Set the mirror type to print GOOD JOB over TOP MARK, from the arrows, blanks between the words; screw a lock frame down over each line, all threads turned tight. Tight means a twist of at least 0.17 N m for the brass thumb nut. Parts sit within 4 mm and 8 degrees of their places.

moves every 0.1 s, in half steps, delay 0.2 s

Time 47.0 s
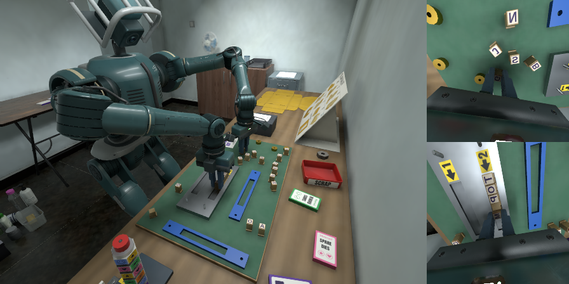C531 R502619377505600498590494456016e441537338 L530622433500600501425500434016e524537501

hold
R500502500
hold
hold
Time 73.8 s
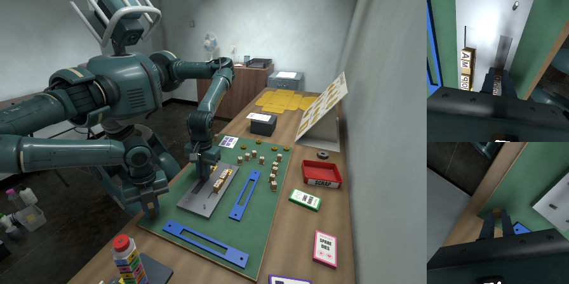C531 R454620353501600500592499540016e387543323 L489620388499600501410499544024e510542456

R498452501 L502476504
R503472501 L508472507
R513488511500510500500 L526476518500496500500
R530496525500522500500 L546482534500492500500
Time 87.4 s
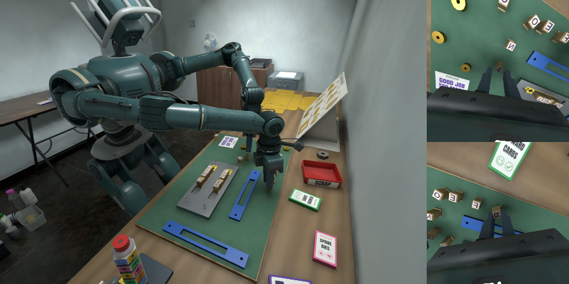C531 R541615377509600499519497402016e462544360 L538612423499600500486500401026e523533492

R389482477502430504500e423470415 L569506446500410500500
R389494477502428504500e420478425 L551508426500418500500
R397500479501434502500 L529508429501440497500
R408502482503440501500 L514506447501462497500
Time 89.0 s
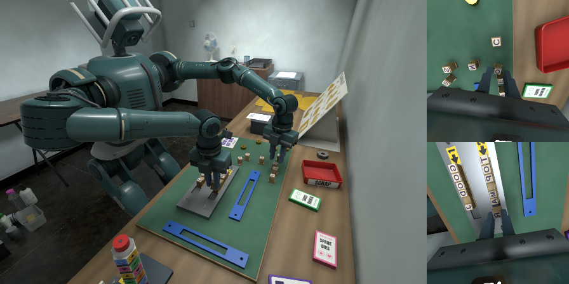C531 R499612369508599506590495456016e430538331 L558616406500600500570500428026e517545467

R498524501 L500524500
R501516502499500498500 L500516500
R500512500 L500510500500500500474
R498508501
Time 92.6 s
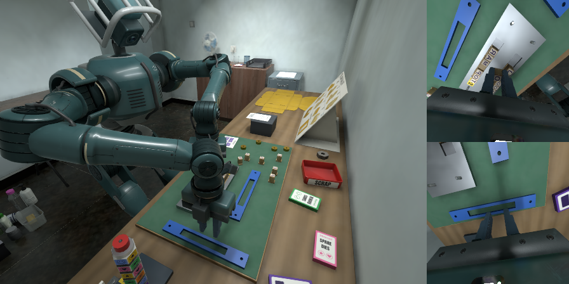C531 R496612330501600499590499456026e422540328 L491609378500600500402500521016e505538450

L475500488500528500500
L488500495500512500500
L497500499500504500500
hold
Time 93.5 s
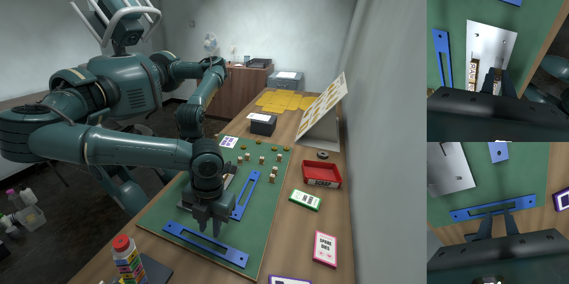C531 R496612329501600499590499456026e422540328 L484609376500600500411500545016e502539447

L501528502496500493500e497500495
L500526500497500495500
L498522501
L499518503
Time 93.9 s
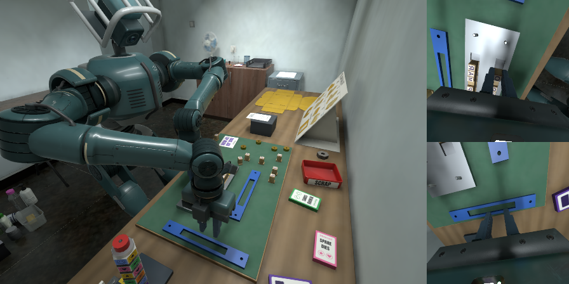C531 R496612330501600499590499456026e422540328 L484615376505600498411506545016e502540447

L500512500
L498508501
L496504502
L496504505
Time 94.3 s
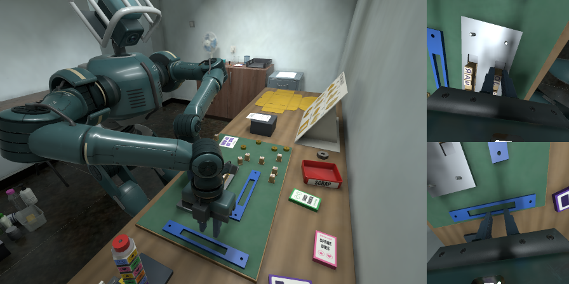C531 R496612330501600499590499456026e422540328 L484618376506600497411506545016e502541447

L496504505
L497506504502500504500
L502504504504500507500
L501504502505500509500
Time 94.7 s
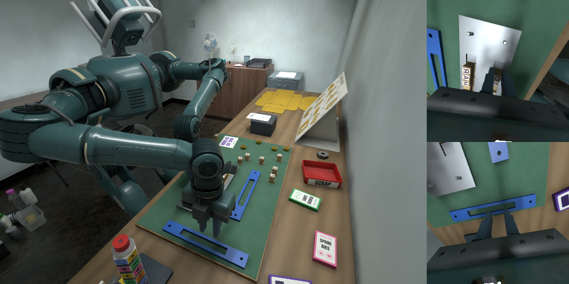C531 R496612329501600499590499456026e422540328 L484618377506600497411507545016e502541447

L503504501504500507500
L502504499502500504500
hold
L500502500500500500500
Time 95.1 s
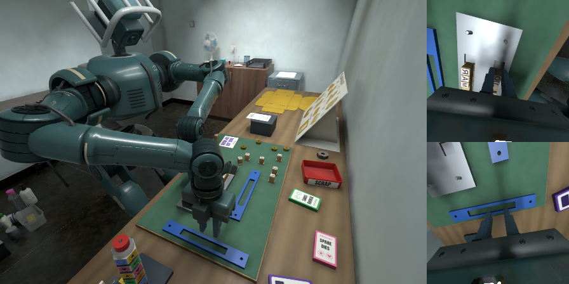C531 R496612330501600499590499456026e422540328 L484619377500600500411500545016e502543447

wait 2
L502502499500500500510
L502500499
L502494499
R501500502 L501486502
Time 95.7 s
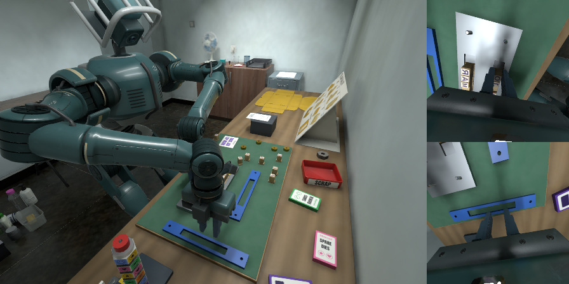C531 R496612330501600499590499456026e422540328 L484619377500600500411500545020e502544447

R503500510500502500500 L500476504
R507500521500506500500 L499470510
R514500542500514500500e516490509 L494474531
R522500568500522500500e527486515 L492482555
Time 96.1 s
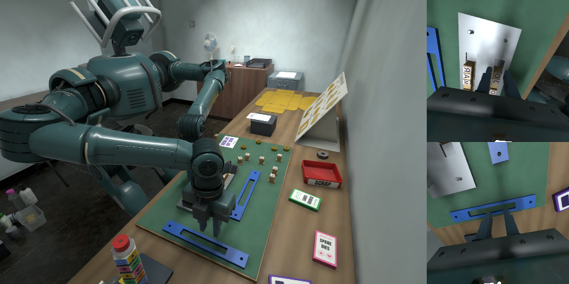C531 R497612331501600499589499455026e423540328 L484615377500600500411500545026e503541448

R530500591500530500500 L488490582
R534500607500534500500 L483498605
R535500613500536500500 L480502621
R537502617500538500500 L479500624
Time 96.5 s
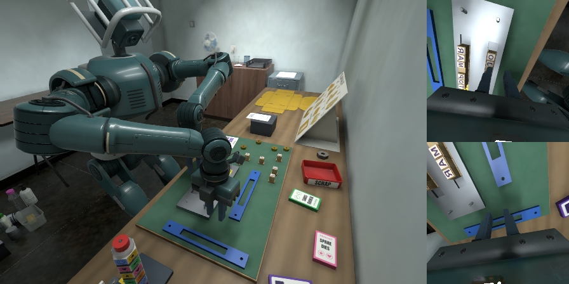C531 R502612347501600499579499439026e432538333 L482612392500600500411500545026e512535460

R537502617502538499500 L482500613e527474574
R536502615502538499500 L484502596
R537504612500538500500 L488502566
R537506612500536500500e562494571 L494502540
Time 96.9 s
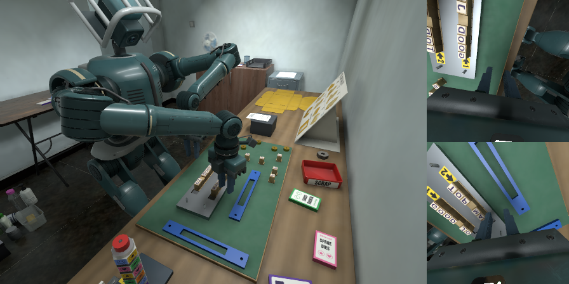C531 R511612373501600500559499419026e447537343 L478612417500600500411500545026e518529477

R536504615502536499500e560500576 L499500519501502502500
R536502610499536498500e555508579
R530504600500532500500e547508577
R526504584502528499500
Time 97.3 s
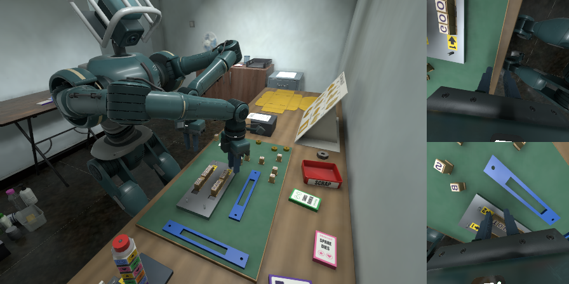C531 R519613399501600500534500406026e461537360 L477612425499600500411499546026e520529481

R520502557501520497500
R510500535502512499500
R504500516
R502500504500500500500
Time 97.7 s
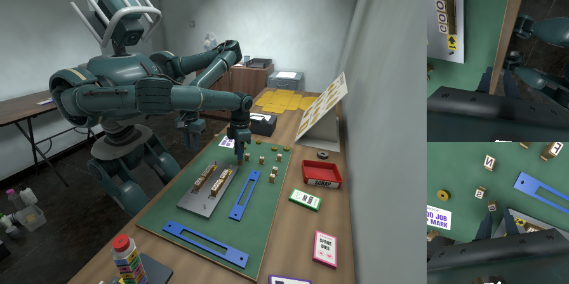C531 R524614415501600500516500401026e466539371 L477612425499600500411499546026e520529481

hold
hold
hold
R500498500500490500500
R500498500500474500500
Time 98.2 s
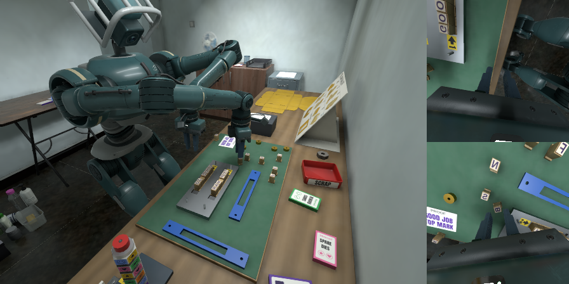C531 R525614416501600500515500401026e467539371 L477612425499600500411499546026e520529481

R502496499500452500500
R502494499500430500500
R503494501500412500500
R503496501500402500500
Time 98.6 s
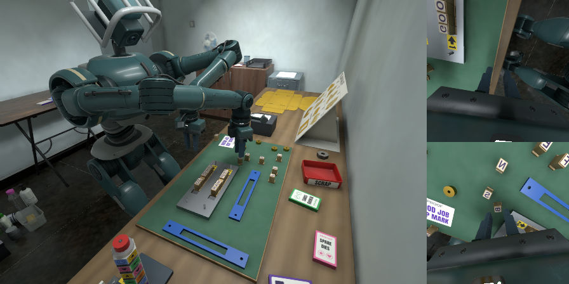C531 R525613416501600500541500409026e466540371 L477612425499600500411499546026e520529481

R503498501500400500500
R503500501500398500500
R503502501500398500500
R503500501500398500500
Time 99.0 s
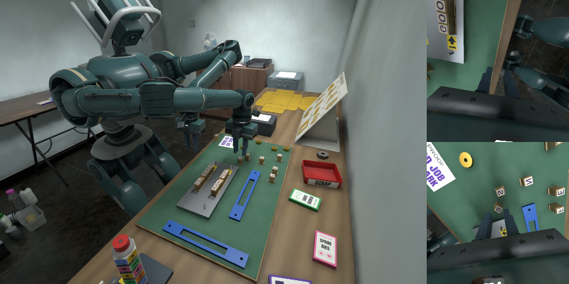C531 R525612416501600500592499461026e467542371 L477612425499600500411499546026e520529481

R503500501500398500500
R503500501500398500500e502502504
R503500501500398500500
R503500501500398500500
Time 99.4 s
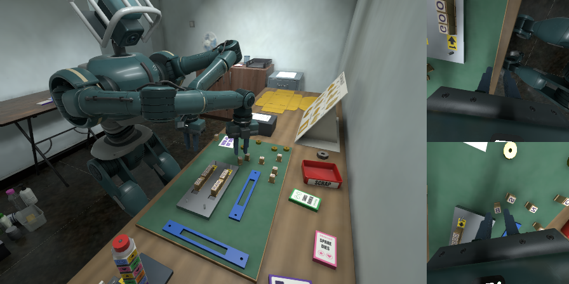C531 R526612416501600500593499537026e467544371 L477612425499600500411499546026e520529481

R502502499500398500500
R502502499500400500500
R503504501500408500500
R503506501500420500500
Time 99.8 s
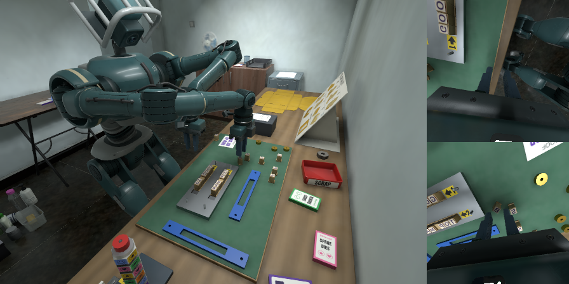C531 R527613416501600500540499591026e467545371 L477612425499600500411499546026e520529481

R501506502500442500500
R500504500500464500500
R500502500500484500500
hold
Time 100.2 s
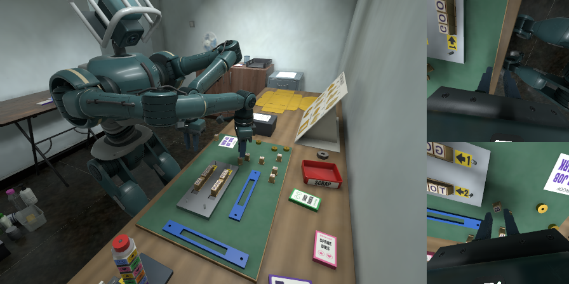C531 R527614416501600500489500599026e467547371 L477612425499600500411499546026e520529481

hold
hold
hold
R500504500
R500510500
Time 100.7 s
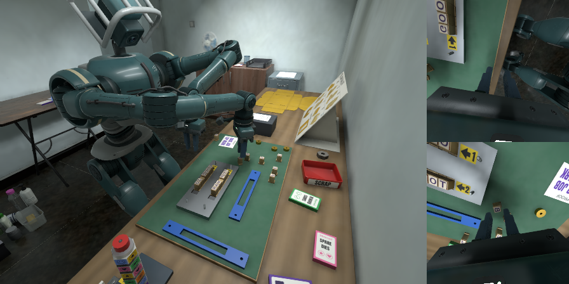C531 R527614416501600500485500599026e467547371 L477612425499600500411499546026e520529481

R499518498
R500524500
R500526500
R500524500
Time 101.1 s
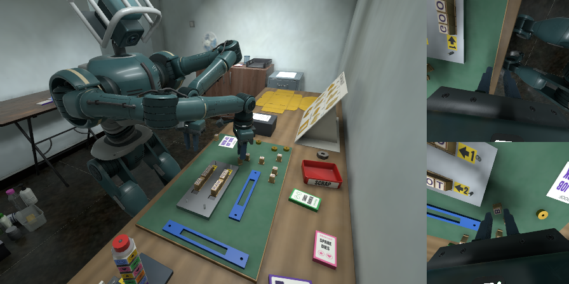C531 R527617416501600500485500599026e467549371 L477612425499600500411499546026e520529481

R502516499
R502510499
R500504500
hold
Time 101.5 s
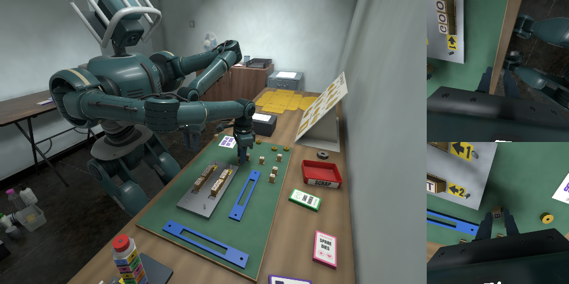C531 R527621416501600500485500599026e467551372 L477612425499600500411499546026e520529481

R500500500499500498474
hold
hold
hold
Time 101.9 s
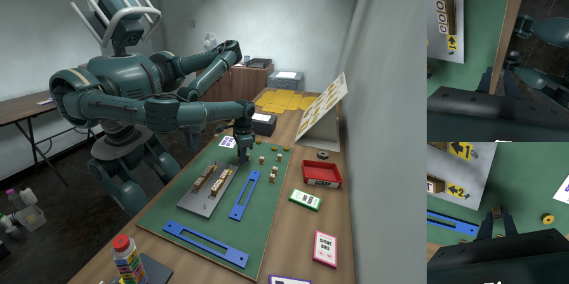C531 R527621416502600500485500599017e467551372 L477612425499600500411499546026e520529481

hold
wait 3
R500488500 L503500510
R500476500 L509500520
R500460500 L519500538
